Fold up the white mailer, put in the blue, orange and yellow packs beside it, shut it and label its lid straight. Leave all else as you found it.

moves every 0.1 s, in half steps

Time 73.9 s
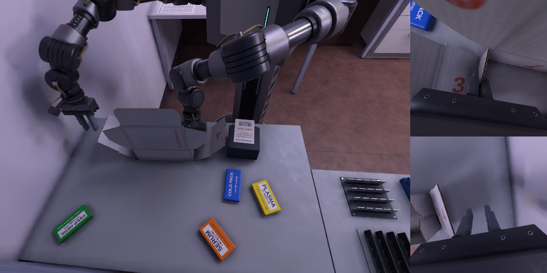C555 R382651366499597477400501505028e409565435 L481669352497589454400500506003e521571358

R576522491499494475524
R596502490499494466500
R596500490498492460512
R584506488498490452500
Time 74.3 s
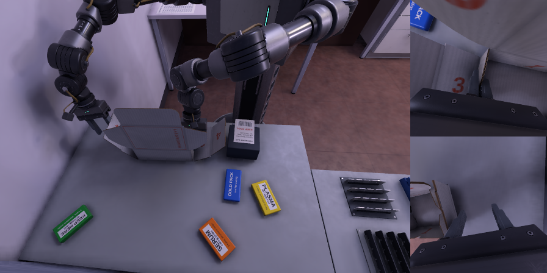C555 R399653364520595477402521501062e408568436 L481670352497589454400500506003e521570358

R570512489498488446503
R567518489498486446500
R573520488498488458500
R570512489499494477500 L501524496496498496504
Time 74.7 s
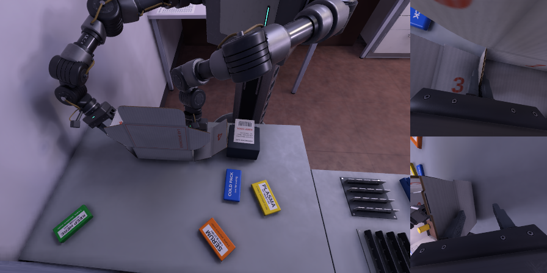C555 R411655363553582478415553493062e411576431 L481670352495589455400498506004e522570356

R572506490500498494500
R577508490500500511500 L498524496496496496504
R576510485502502524496 L494524497494498497504
R576520480500504533500 L489526500494502500504
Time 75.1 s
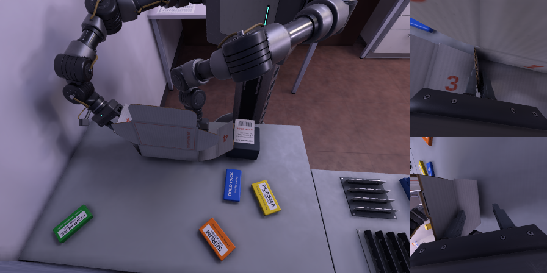C555 R420651364555580478417555493062e408575436 L483669352498589455400501505010e523570356

R575536477497508541487 L485526502496500502504
R498504493501500499500 L497504494501500501504
R493502493505498488513 L493504496500502503504
L502504486497502500497
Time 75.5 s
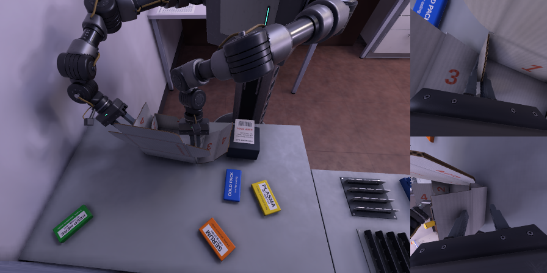C555 R423651363557580479418556491049e408575436 L484669350500590456400502504010e523570355

hold
R496496504
L499502504497500500497
R496504499500502503500
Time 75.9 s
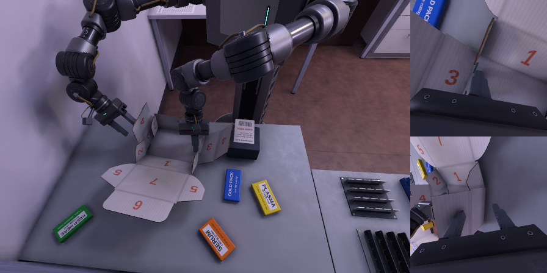C555 R423650364553582478416553492062e407574437 L484669351500590456400502505000e523570356

R497504497 L497506497499500501500
hold
R501500499
hold
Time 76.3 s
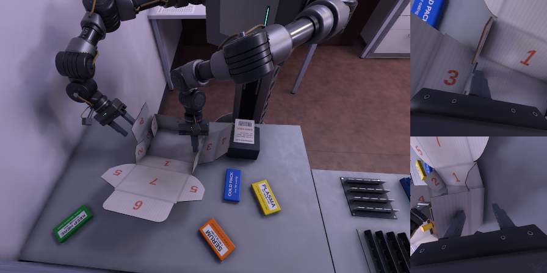C555 R422651363553582478415553493062e407574437 L483669351499590456400502505000e523570355

hold
R468498511499508501490 L501504499
R434494524499518504483
R414488535499524507500
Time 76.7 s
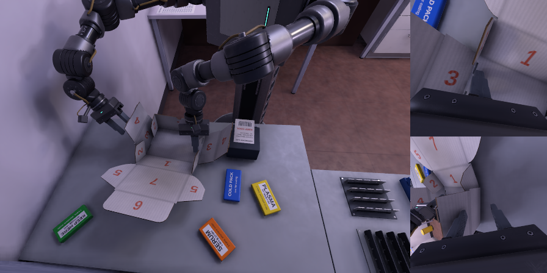C555 R416650365550583475414551498047e405574441 L484669350499590456400502505000e523570355

R417482537500524508492
R424468539502520521500
R438456541507518534500
R472450539514528538500
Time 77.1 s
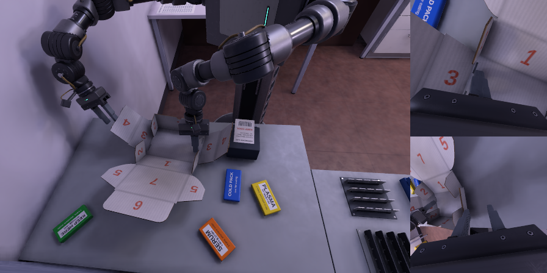C555 R401644373534589470409539511039e399568452 L483669351499590456400502505000e523570355

R507454539517542532500
R550466535516560521500
R578478531517572511504e500478508 L499504499
R596488526517580505500e511468483
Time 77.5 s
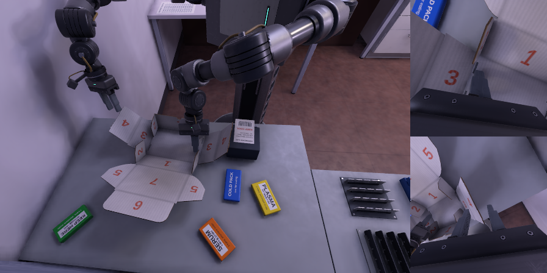C555 R408637381508596473416521549042e398562460 L483669351499590456400502505000e523570355

R601492523516582504500e525454455
R601502523514582499500e533450443
R600510521510580495500e538452438
R598522517504580490500e536470440
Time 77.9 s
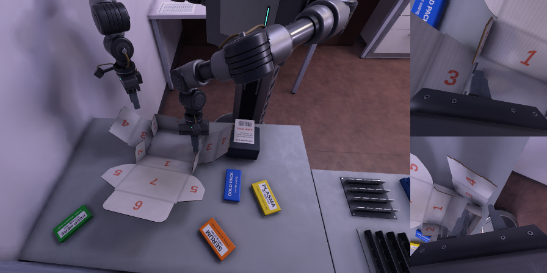C555 R428636385494598481455515588043e404552449 L483669351499590456400502505000e523570355

R597534513498582485500e530498444
R591542508495582485500
R584548504495578485500
R559562498497554489500
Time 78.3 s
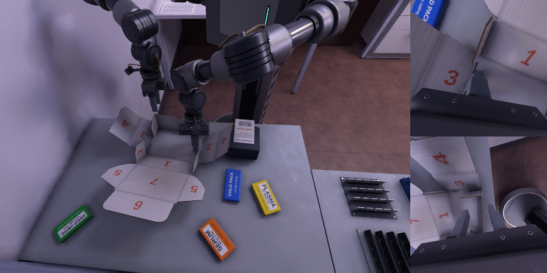C555 R447644387493598482509519598043e410554438 L483669351499590456400502505000e523570355

R534574493498528493493
R511578488500510497500
R501574487500502500475
R495564487500500500500e504544487
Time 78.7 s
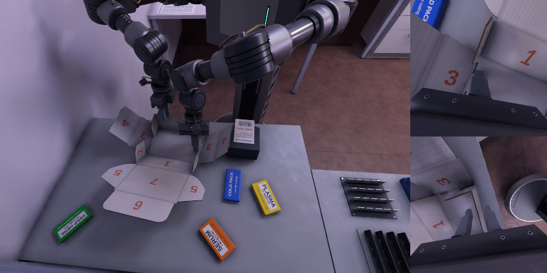C555 R451659386494598482522519596022e412566431 L483669351499590456400502505000e523570355

R495552490500500500478e504532490
R497530494
R499514499
hold
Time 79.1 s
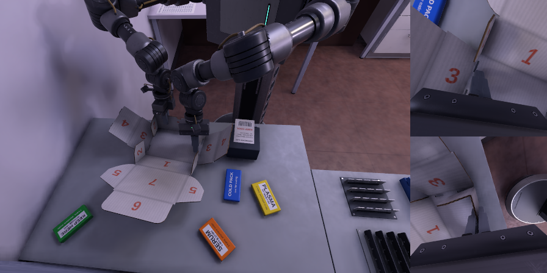C555 R451665384493598482522519596003e412570430 L483669351499590455400501505000e523570356

L499500499
R500510497504500498500 L500486500
R498510496511500497500 L502468504
R498510493518500495500 L502448510503502500500
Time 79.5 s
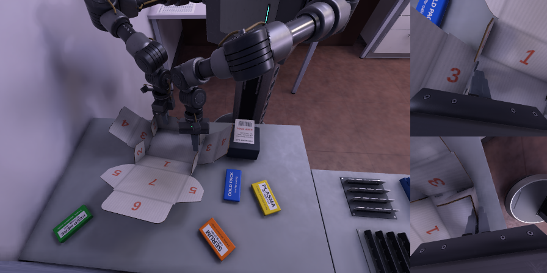C555 R450665384494599484522517596003e413569429 L484667351499589455400501505000e523567356

R497510492521500495500 L500430511504506498500e513432501
R498510493521502495500 L506418505508508497500e523410499
R498510493517502496500 L508416497511512497513
R497510492510506498500 L496444472515516498500
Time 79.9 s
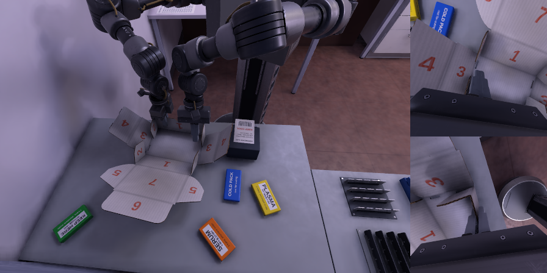C555 R450664383498600498523503597003e416569425 L485651353498591460401502511000e527552355

R495510487503512500500 L482478446518518498524
R494510483500518500500 L470496429520518496500
R494508480500520500500 L470500426520518496511
R494508480499520499500 L470498429520520496500
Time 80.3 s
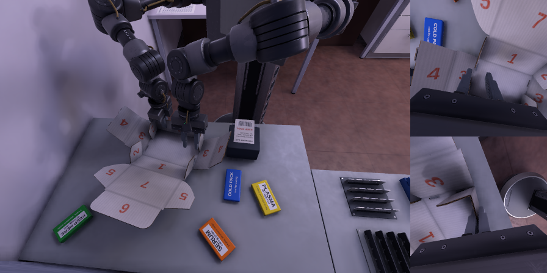C555 R450665380497600499533501595003e418570424 L481648341495596472403502523035e535551348

R495508485499516499500 L472496430518520498511
R495516490 L472496428518520498500
R498522496 L473498432517518496500
R497524497 L483500457510512498500
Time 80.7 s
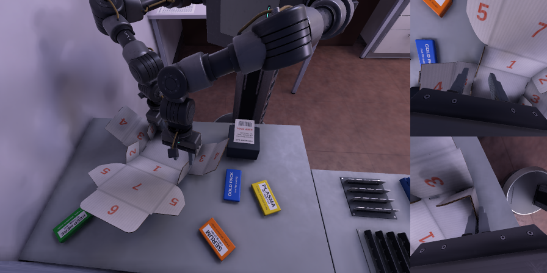C555 R449665378497600499539502592003e418571423 L475647327495599486407500536046e535555346

R497524497501502499500 L491502481
hold
L497502497500500500500
hold
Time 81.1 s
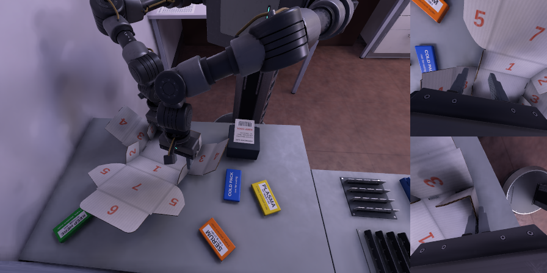C555 R449665378498600499539502592003e418571423 L475647325495599487408500538046e535556346

hold
L495526490501500499500
L492548485503500497494
L489560485
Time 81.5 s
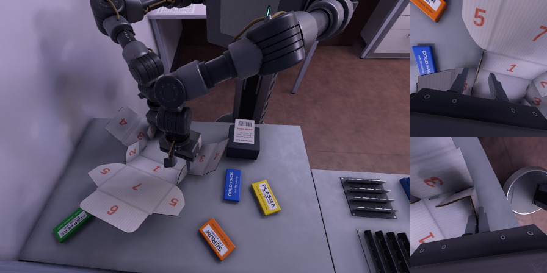C555 R449665378498600499539502592003e418571423 L474651324495599488408500539046e533559347

L491552486
L494534492501500501494
hold
L498504496500500500494
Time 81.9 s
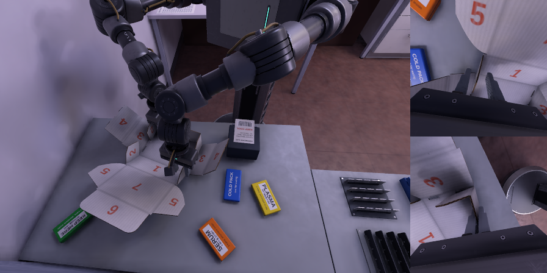C555 R449665378498600499539501592003e419571423 L473658323495599489408500538034e531565347

hold
L497502497501500499494
hold
L497504497500500500494
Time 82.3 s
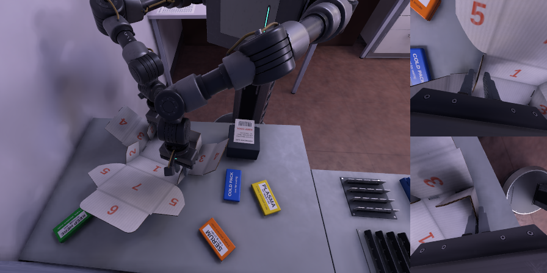C555 R449665378498600499539502592003e419571423 L473657323496599489408500539022e531565348

hold
L498504496500500500494
hold
L497502497501500499497
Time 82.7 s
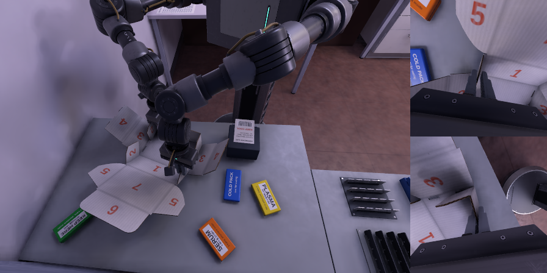C555 R449665378498600499539502592003e419571423 L473658323495599489408500539010e531565348

hold
L497504497500500500497
hold
hold
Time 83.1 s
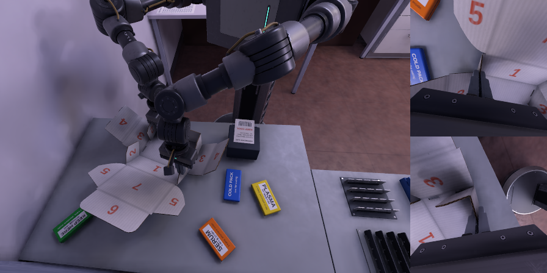C555 R449665378498600499539502592003e419571423 L473657323495599489408500539002e531565348

L501504496
L504502504494498500500
L509500514489498503504
L514500526485500505500e527484479
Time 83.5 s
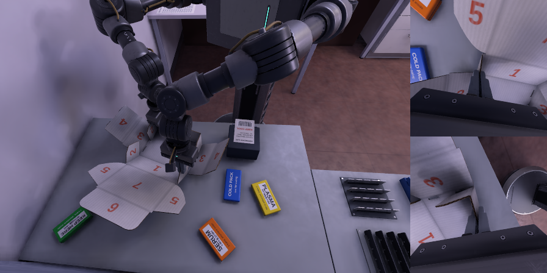C555 R449665378498600499539501592003e419571423 L473657324493599484408500538002e533563346

R499520499 L517502538483500506500
L519506545480500506500
L519512547480500506504
R497516500 L517520546482502508500
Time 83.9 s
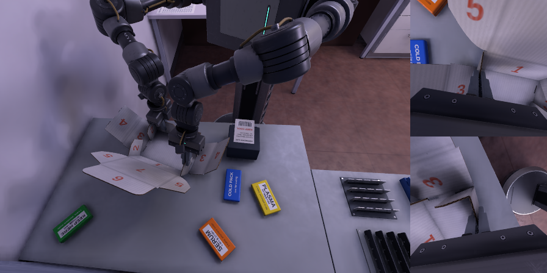C555 R449666378498600499538501592003e419571423 L477657332487594470407500538003e537560343

L516526542483502506500
L513538533487502505500
L508550524492500503500
L503556514493500502500
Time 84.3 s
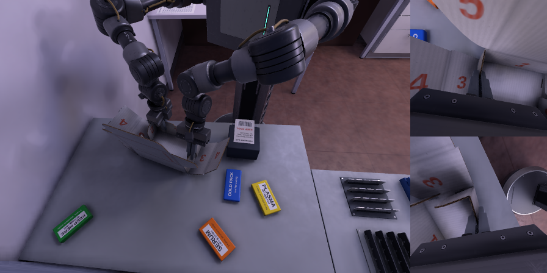C555 R449666378497600498539502592003e418571423 L480662339483590460408500539003e535563345

L499554501494500503500
L497542489
L494536480500500500500
L494540480
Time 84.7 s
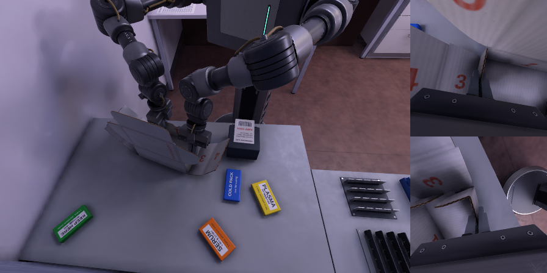C555 R449666378498600499539502592003e419572423 L480667339482588457408500539003e533567345

L495542485
L498536490
hold
hold
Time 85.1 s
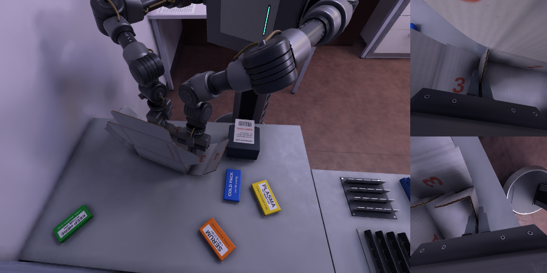C555 R449666378498600499539502592003e419572423 L479669338482588457408500539003e533569345

R497516500
hold
R497514500501502499525 L501522493497500500500
R497510497 L498520490493500502500
R497504497 L498516487489500503500
R497498497 L497510486483500506500
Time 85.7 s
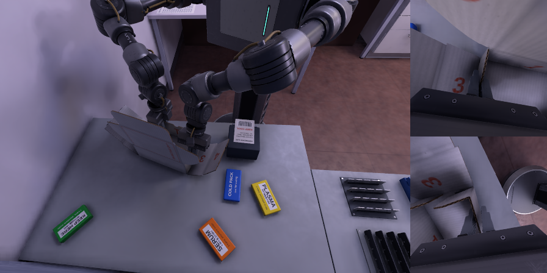C555 R449667378498600499540501592021e419572423 L479669338482588456408500539003e533569345

R499472499 L496508483481500509500e493520505
R501442499e500448506 L496506483479500508500e493526505
R497420497499498501500e505418507 L497508486482500508500e495528506
R490416499499490501500e505414513
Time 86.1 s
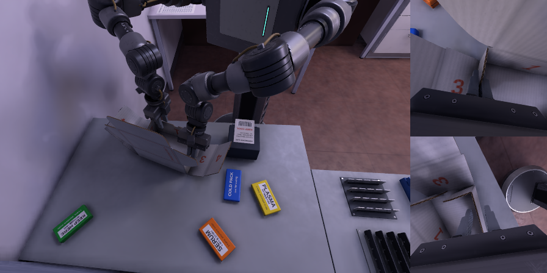C555 R449656378498600499540502592028e419563424 L478668336479585451408500539003e533571345

R475424501497474506500 L498512490
R455438502495450509500
R442448501491432513500
R435454500489426512500
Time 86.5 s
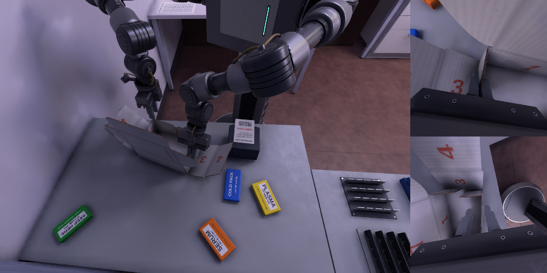C555 R442643379493600493510507599028e416550430 L478668336479584451408500539003e533571345

R428458502491426513500
R421466503493428513500
R411478508496430513500e470478562
R403490508499432513500
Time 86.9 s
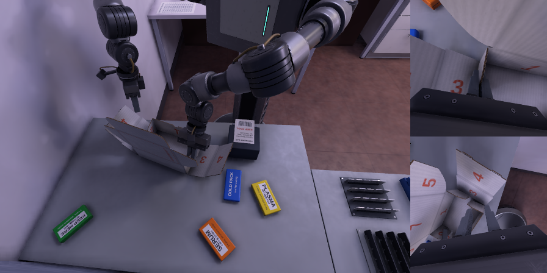C555 R426635380491598484460511591028e410545442 L478668336479584450408500539003e533571345

R393498510503434514500
R390502510503436514500
R391504512503434514500
R393510513502434515500e475520542
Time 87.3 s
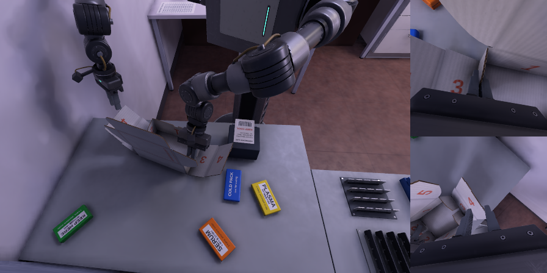C555 R405635382490598481423505564028e405545452 L478668336479584450408500539003e533571345

R408528511502444513500e477532528
R435554508503464508500e481546512
R462576503502484504500e483560501
R482588499500494503500e486568495
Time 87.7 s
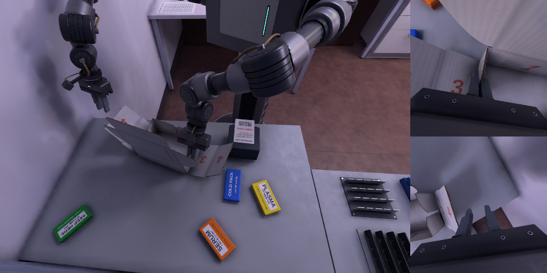C555 R391644385489597479409499541028e401553456 L478668336479584450408500539003e533571345

R491572498
R496538499
hold
R500502500
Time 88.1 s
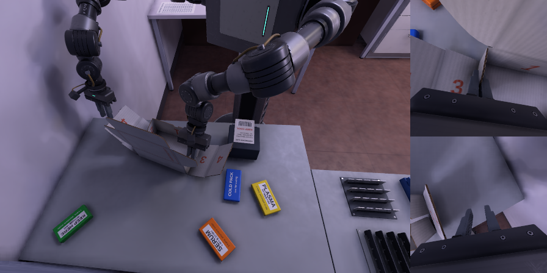C555 R390653385489597479408498540028e399560455 L478668336479584450408500539003e533571345

hold
R505502494500500497511 L500514492492500503490
R537502477497496486500
R571500462490494475522
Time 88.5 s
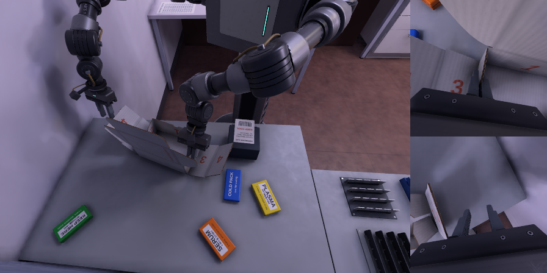C555 R392653384492597478408502539039e399561455 L478668336479584450408500539003e533571345

R587502453489492468500
R586502454487490464510
R578510460484488455500
R566512463479486448504
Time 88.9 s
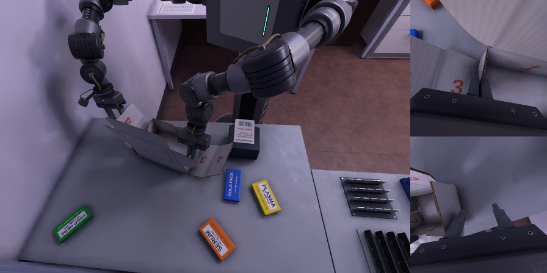C555 R409653375518593469409528532061e399566455 L478668336479584451408500539003e533571345

R558516469478488450500
R555514469481490458500
R558508472489494476500
R557500471e506504481
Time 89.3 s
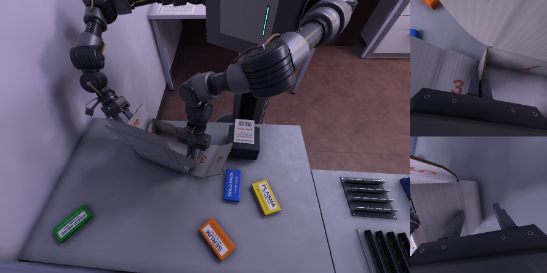C555 R421656370545580461419555521065e398576456 L478668336479584450408500539003e533571345

R554496474503502508500e509484473
R554496474506504517495 L498514493
R558502472507504522500
R550512472507506528486
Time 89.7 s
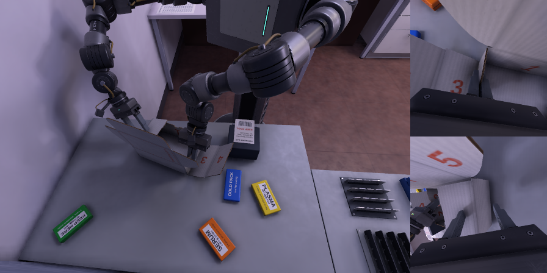C555 R431654365537585462415547524064e400573450 L479668336479584450408500539003e533571345

R529532480509510538500
R508548488510514545486
R491556495509514544500
R487560499507512539490
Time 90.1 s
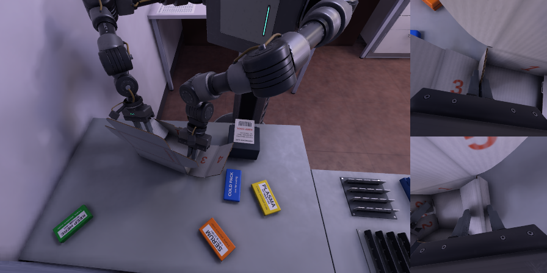C555 R435660363510593465408522533037e406570439 L479668336479584450408500539003e533571345

R480562501506510535478
R475552501506510532490
R479544499505506521490
R477544501505504510490
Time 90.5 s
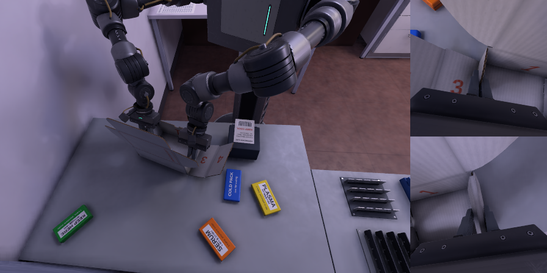C555 R433666363488594467408502539026e412572430 L479668336479584450408500538003e533572345

R478536504503502503490
R479530505503500503490
R479530505504500504490 L493514496
R479530505504500504490
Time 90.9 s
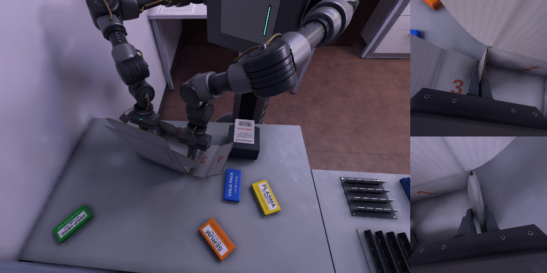C555 R433667363489594466408503539025e412572431 L479668336479584450408500538003e533572345

R479534505
R479538505
R479546505
R479552505
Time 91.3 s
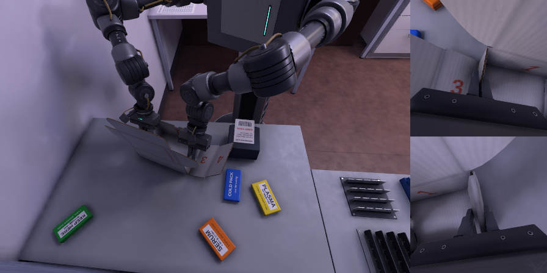C555 R433667363489593466408503539025e411572431 L479668336479584450408500538003e533572345

R479558505
R479560505507502504490
R478552507507502504481 L493514496
hold
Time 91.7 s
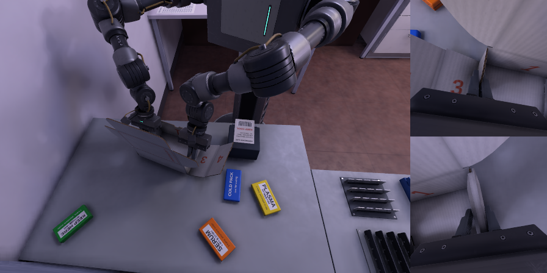C555 R433670362489593466408503539028e412575431 L479668336479584450408500538003e533572345

hold
hold
hold
R478526509
R478512509
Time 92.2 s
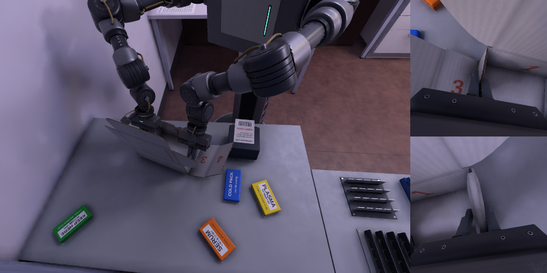C555 R433670362489593466408504539028e411575431 L479668336479584450408500538003e533572345

R478504509e505486491
R480500506506500505490
R487498502503500506490
R496498499502498504493 L500514494
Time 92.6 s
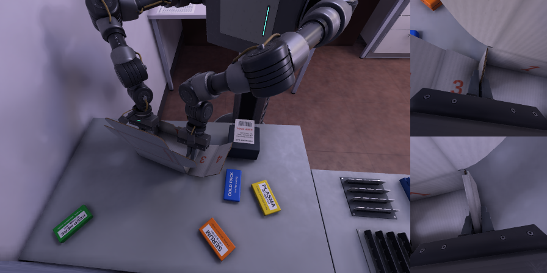C555 R431669364488594468408502540014e412573431 L478668336479584450408500539003e533571345

R497500497502500504493
R499502499501500501485
L500514494492500503500
R500504497
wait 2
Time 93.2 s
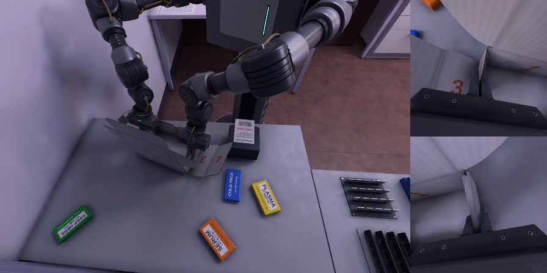C555 R430669363487594468408500539009e412572430 L478668336479584450408500539003e533571345

R500512497
R500520497500500500505
R501526499
R501534499
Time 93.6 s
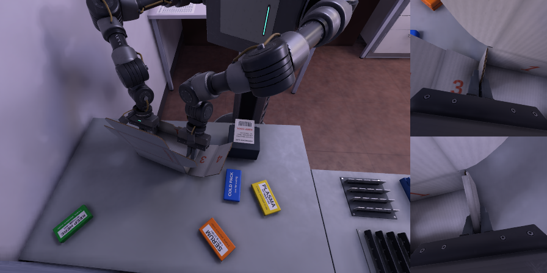C555 R430669363486594468408500539010e412572430 L478668336479584450408500539003e533571345

R501538499
R500536497
R500532497
hold
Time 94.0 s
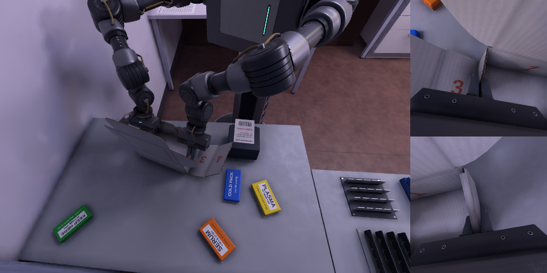C555 R430671364487594470408500540010e413574429 L478668336479584450408500538003e533571345

hold
hold
hold
R498528496497498500490 L498510496496500502518
R498526496 L497504497500500500500
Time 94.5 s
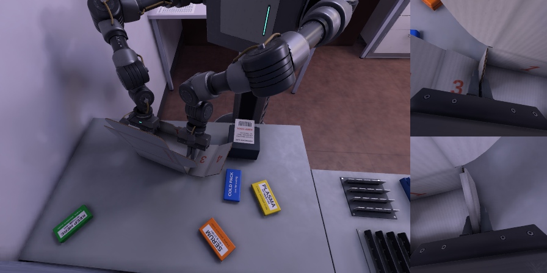C555 R430671364487594470408500539009e413574429 L478668336479584450408500538003e533571345

L497500497500500500500
L499490499500500500514
L505462510504500498500
R498524496497500500500 L511432524510502495503
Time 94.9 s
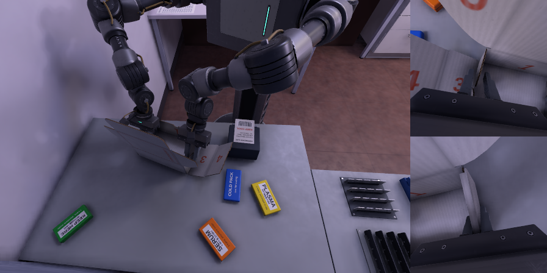C555 R430671364487594470408500539009e413574429 L479662338480586453408500538026e534569345

L517414526514502494500
L525412520519500491503
L538410505526500489500e557422476
L552410491532500486500e575420471
